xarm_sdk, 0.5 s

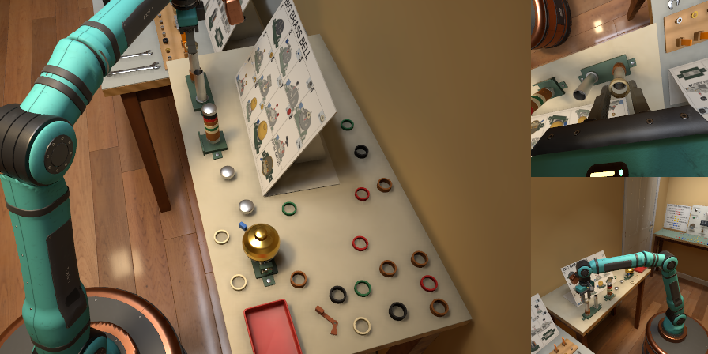R 686 420 142, 0 0 -100, 41 91 0, 34. Camera 266 -535 959, 33 48 -81, 82 -57 0
arm.set_servo_cartesian([685.7, 419.9, 141.6, 179.9, -0.1, 155.8])
arm.set_gripper_position(259)

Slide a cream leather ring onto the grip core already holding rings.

arm.set_servo_cartesian([685.7, 418.5, 123.4, 180.0, -0.1, 155.8])
arm.set_gripper_position(0)
